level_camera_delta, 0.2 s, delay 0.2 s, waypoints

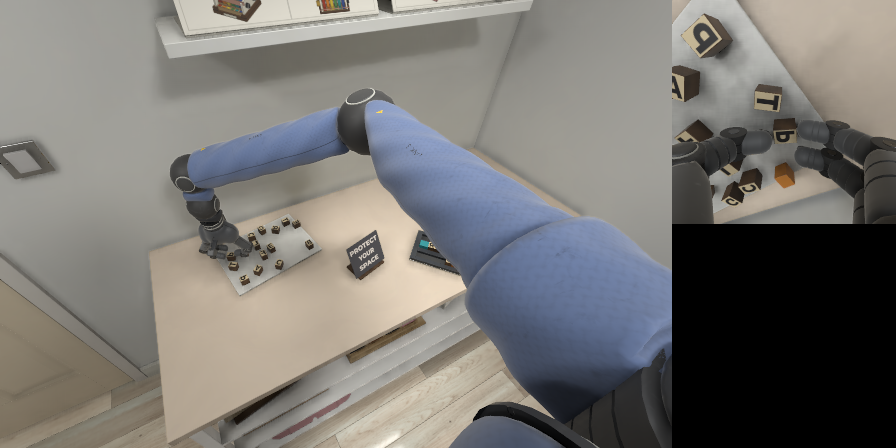R -342 768 638, -1 98 20, -100 -3 6, 24, tips 0 -24 159, 15 23 160, -15 22 160. Camera 801, 0 70 71, 100 0 0

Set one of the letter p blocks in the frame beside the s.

R500500500500500500491t500505500i500495500m500496500
